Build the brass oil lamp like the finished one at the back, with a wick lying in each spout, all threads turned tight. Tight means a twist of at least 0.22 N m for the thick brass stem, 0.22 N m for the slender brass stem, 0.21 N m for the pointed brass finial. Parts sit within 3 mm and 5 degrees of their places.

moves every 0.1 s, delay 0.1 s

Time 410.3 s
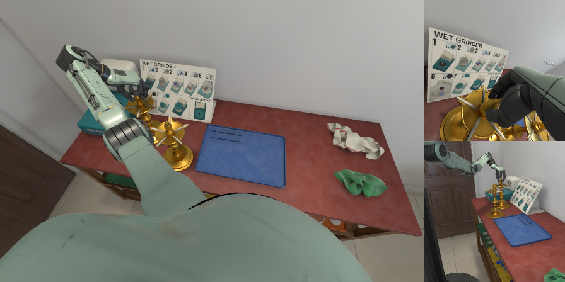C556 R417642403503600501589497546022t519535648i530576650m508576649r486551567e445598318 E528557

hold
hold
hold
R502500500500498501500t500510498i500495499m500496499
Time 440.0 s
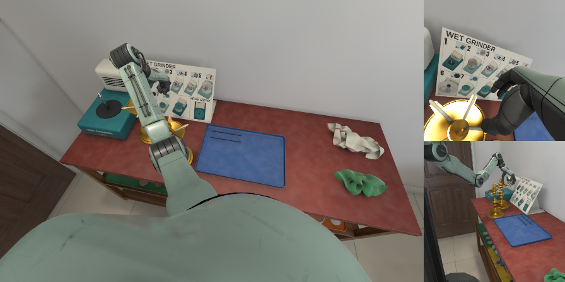C556 R436646412483598495559514579066t520514648i531598650m508599650r487549580e467622319 E528557

R504495507
R501498502
hold
hold
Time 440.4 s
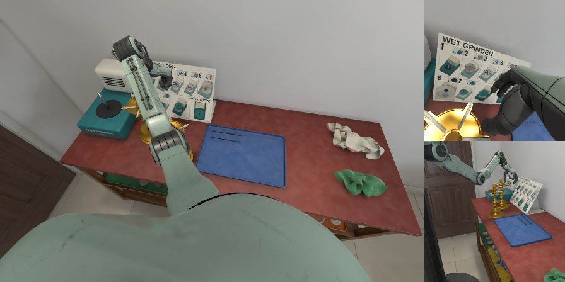C556 R438643415483598495559514579066t520514648i531598650m508599650r487549580e468619321 E528557

R496505494
R492509490
R491512488
R492514489
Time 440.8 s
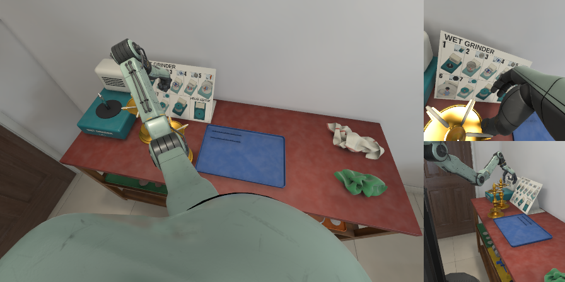C556 R436645413483598495559514579066t520514648i531598650m508599650r487549580e467621320 E528557

R495513492
R498509496
R500506498
R501504499
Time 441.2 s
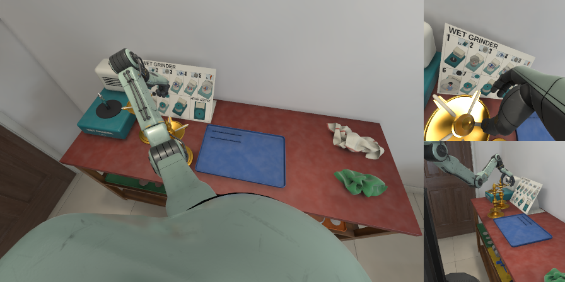C556 R434650409483598495559514580066t520514648i531598650m508599650r487549580e467625316 E528557

R501503500
R501502500
R502501499
hold
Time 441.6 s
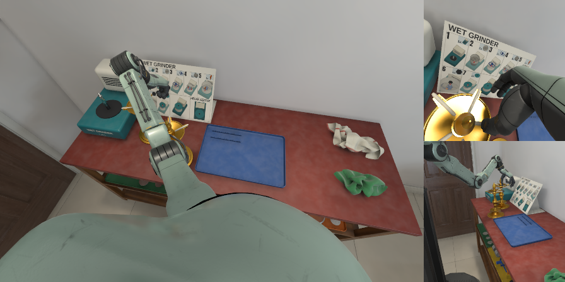C556 R434652409483598495559514579066t520514648i531598650m508599650r487549580e467626316 E528557

R502500500t500500501
R502499500
Rt499500501
R501500499
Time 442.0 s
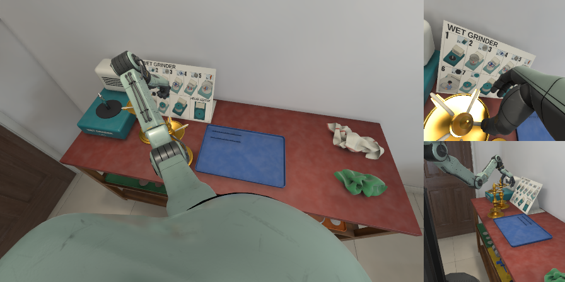C556 R435652409483598495559514579066t520513649i531598650m508599650r487549580e468626316 E528557

hold
hold
R500499500
R500497500t499501499
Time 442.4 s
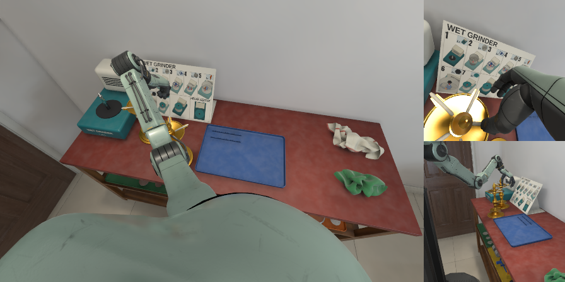C556 R435652409483598495559514579066t520513649i531598650m508599650r487549580e468626316 E528557

R500494501
R500490502
R503486507t500499500
R506484512
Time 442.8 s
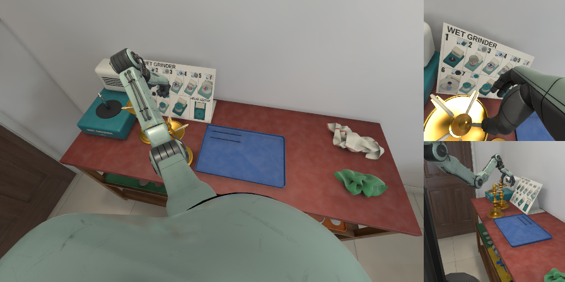C556 R435649409483598495559514579065t519514648i531598650m508599650r487549580e467625317 E528557

R507487513
R506491511
R504495506
hold
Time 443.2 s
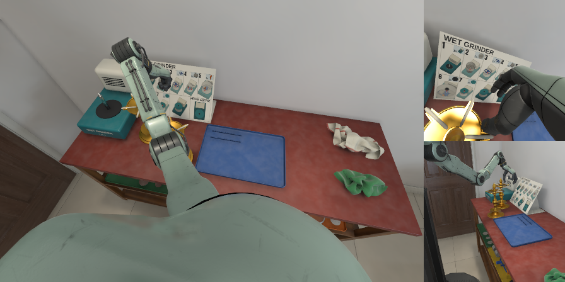C556 R438644414483598495559514579066t519513649i531598650m508599650r487549580e468620321 E528557

R500499500
hold
R500498500
R500491500501499499500
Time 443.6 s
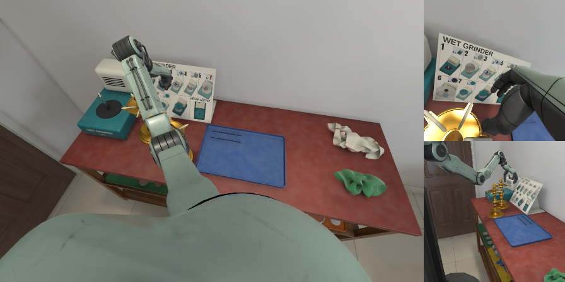C556 R438643415483598495559514579066t519513649i531598650m508599650r487549580e468619321 E528557

R500481500502499498500
R499473500503498496500
R499468500505497494500
R498465500507496492500
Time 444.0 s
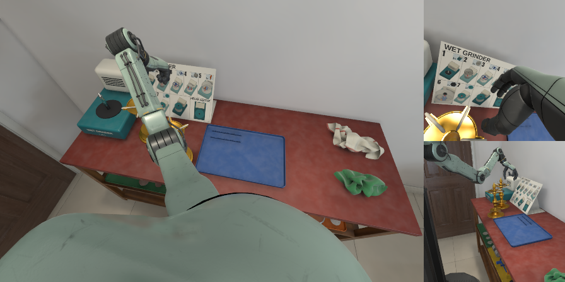C556 R438634415488599498557508581066t519513649i531598650m508599650r487549580e466617322 E528557

R497464500509496491500
R498468500509496491500
R498474499507496492500
R499479500506497494500
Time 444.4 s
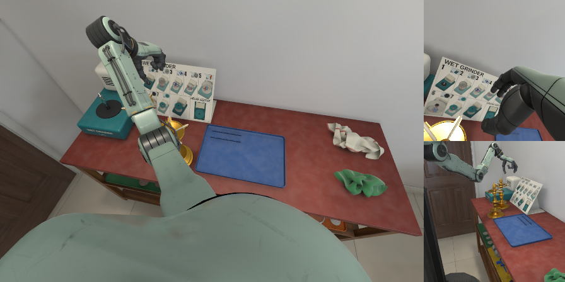C556 R438619416500599511552491585066t519513649i531598650m508599650r487549580e462615321 E528557

R500483500505497495500
R500491500
hold
R500500500
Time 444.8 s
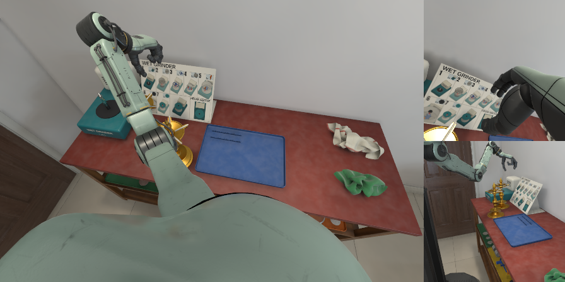C556 R438613416506598516548483586066t519513649i531598650m508599650r487549580e459614320 E528557

hold
hold
R500500499501500500500
hold
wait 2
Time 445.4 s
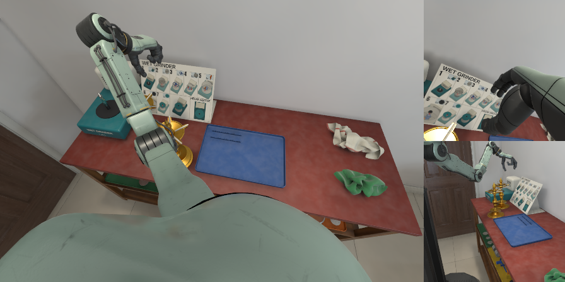C556 R437613416506598517549482586066t519513649i531598650m508599650r487549580e459615320 E528557

hold
hold
hold
hold
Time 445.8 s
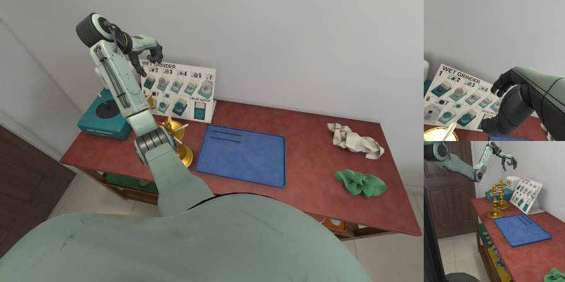C556 R437613416506598517549482586066t519513649i531598650m508599650r487549580e459615320 E528557

hold
hold
hold
hold
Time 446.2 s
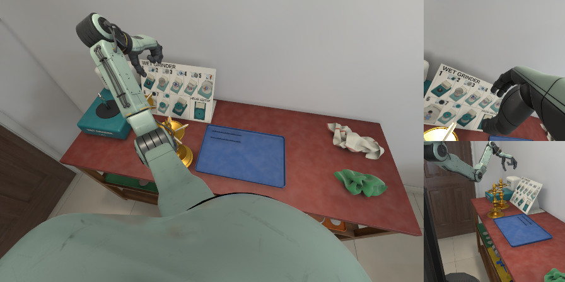C556 R437613416506598517549482586066t519513649i531598650m508599650r487549580e459614320 E528557

done
